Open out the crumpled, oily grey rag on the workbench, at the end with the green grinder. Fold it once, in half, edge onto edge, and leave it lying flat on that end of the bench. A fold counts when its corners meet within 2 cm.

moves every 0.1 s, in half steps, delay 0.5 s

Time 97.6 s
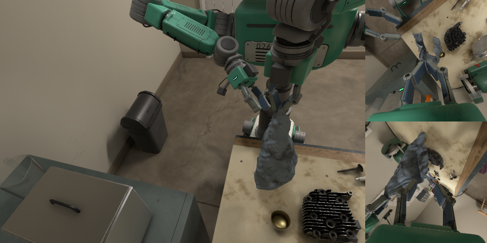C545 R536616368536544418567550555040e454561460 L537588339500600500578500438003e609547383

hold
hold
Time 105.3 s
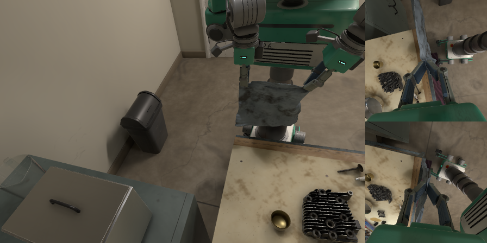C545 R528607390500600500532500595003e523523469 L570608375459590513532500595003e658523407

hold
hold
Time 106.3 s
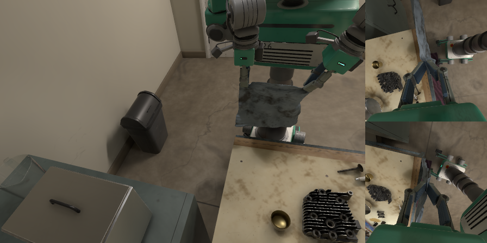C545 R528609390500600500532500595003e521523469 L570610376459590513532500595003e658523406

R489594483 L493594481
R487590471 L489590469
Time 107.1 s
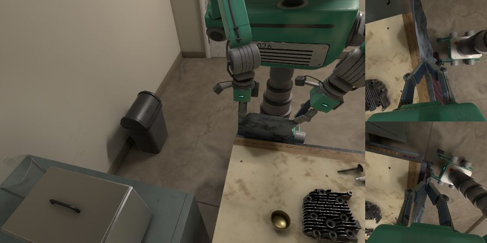C545 R526643387500600501532499595003e518532450 L569643373460590514532500595003e644532387

R467518410 L471516409e476552460
R468512411 L471512412e475552463
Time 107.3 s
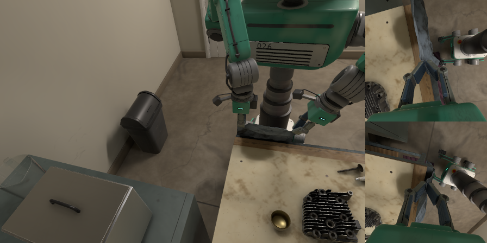C545 R524650382500600501532499595003e517537443 L567651367460590514532500595003e641538380

R470508416 L472508413e475552465
R469504419 L475506416e473552468
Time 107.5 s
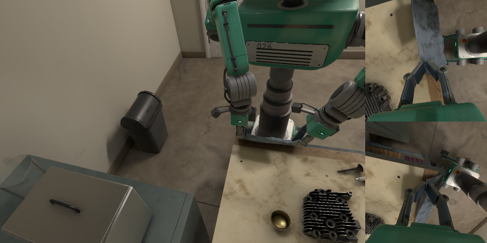C545 R522655373500600501532499595003e515543436 L564656359460590514532499595003e638543373

R472504422 L475504419e472554471
R472502424 L476502426e472554474
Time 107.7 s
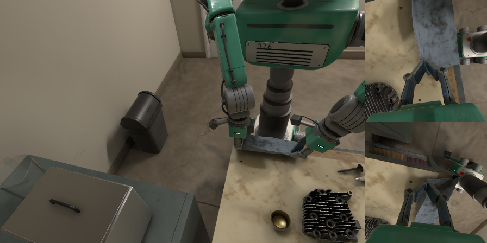C545 R519658364500600501532499595003e513550430 L561659350460590514532500595003e636548369

R475502436 L480500436
R480500450 L483498447
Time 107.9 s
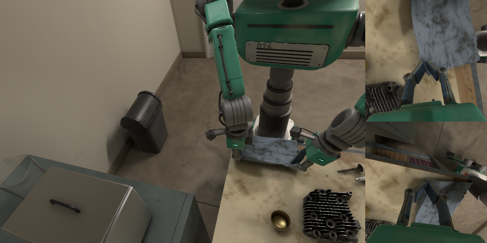C545 R515660355500600501532499595003e512557425 L558661341460590514532499595003e633553365

R485498467 L488498464
R491496481 L493498479
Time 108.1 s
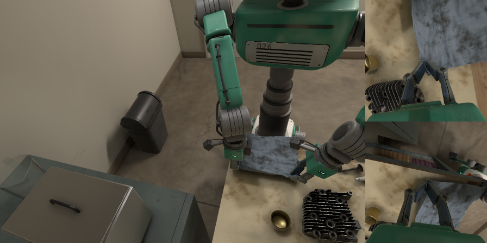C545 R512661347500600501532499595003e510564421 L555662332460590514532500595003e631558362

R493496493 L497498491
hold
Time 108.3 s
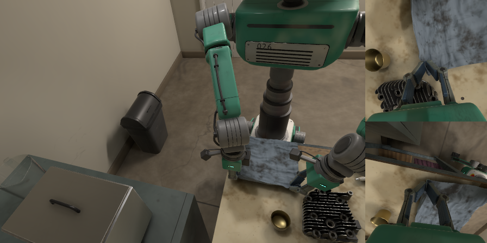C545 R511661340501600501532499595003e510572417 L553662326460590514532500595003e629563360

hold
L500496503
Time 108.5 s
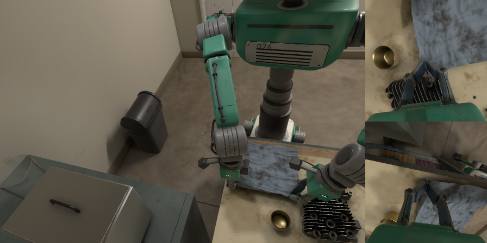C545 R508662333500600501532499595003e509579414 L550662319460590514532500595003e627567358

hold
Re490516498
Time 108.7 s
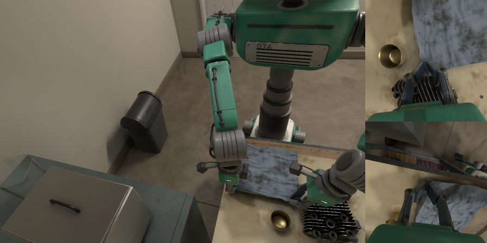C545 R507662330500600501532499595003e509583412 L550663316460590514532500595003e626568358

Re477520497
Re470524498
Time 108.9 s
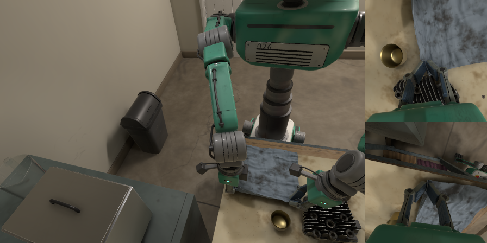C545 R507662330500600500532500595003e509584412 L549663315459590513532500595003e625569358

R496498504e469526499
Re470530498
Re473530498
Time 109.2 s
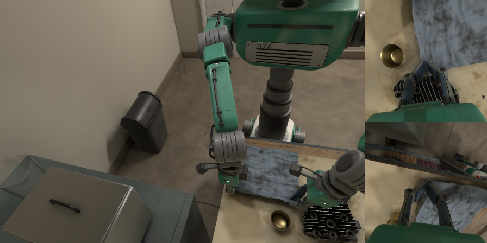C545 R507662330500600500532500595003e509584412 L549663315459590513532500595003e625569358

Re475532499
Re476534498
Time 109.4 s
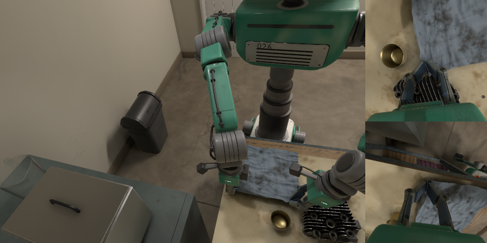C545 R507662330500600500532500595003e508584412 L549662315459590513532500595003e625569358

R496494501499500501500 L500494500
R493486496496500501500e496520496 L497488494496500498500
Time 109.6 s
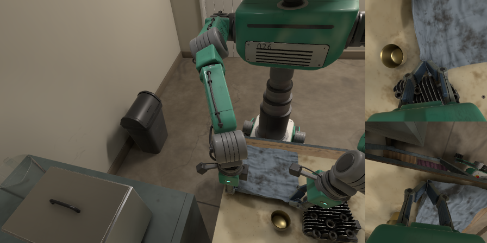C545 R507662330500600500532500595003e504585413 L549663315460590513532500595003e625569358

R493476487493500501500 L496478484493500501500
R489464477489500503500 L492464474489502503500
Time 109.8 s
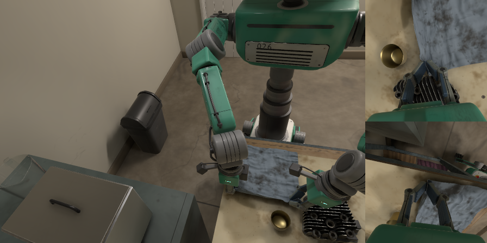C545 R507662330500600500532500595003e501587413 L549663315460590513532500595003e625569358

R488454470486500505500 L491452467484502504500
R488446470481500507500 L489446469480502505500
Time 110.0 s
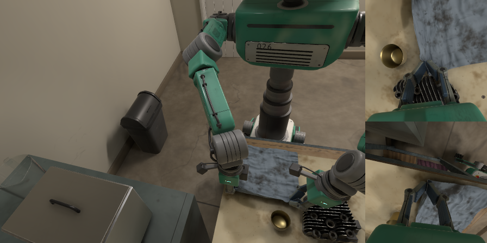C545 R507662330500600500532500595003e498589413 L549663315460590513532500595003e625569358

R492446486479500507500 L495446483479500507500
R497452508479500507500 L501454507480500505500
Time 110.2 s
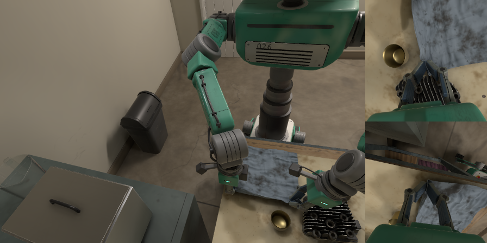C545 R506661328500600499532501595003e497590413 L549661314460591512531501595003e625568358

R505464537480500508500 L510464534480500505500
R513474560481500507500 L516474557482502504500
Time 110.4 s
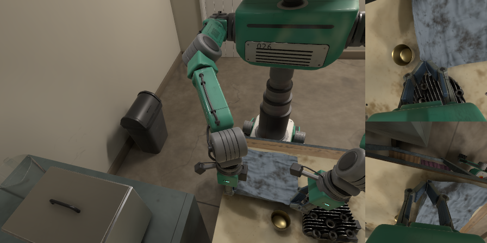C545 R505657325499600495532505595003e498590413 L548658311458590509532505595003e625568358

R518484574481500507500e465418553 L521484568482502504500
R521492577480500505500e477424552 L522494573479502504500
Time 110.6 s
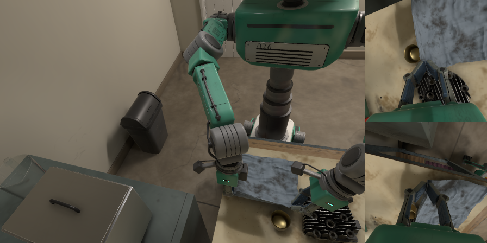C545 R504652322496599489532512594003e499588413 L547653308456590503531513594003e625565360

R519504575479500507500 L522504573477500505500
R518514574479500507500 L521514571477500505500
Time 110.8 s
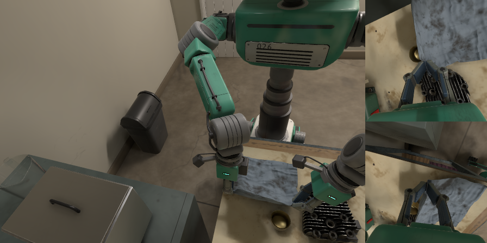C545 R504648323494598482532519593003e496581416 L547649309454589497531519593003e627561362

R518524568479500507500 L520522564477502505500
R515526560479500507500 L517528556479502507500
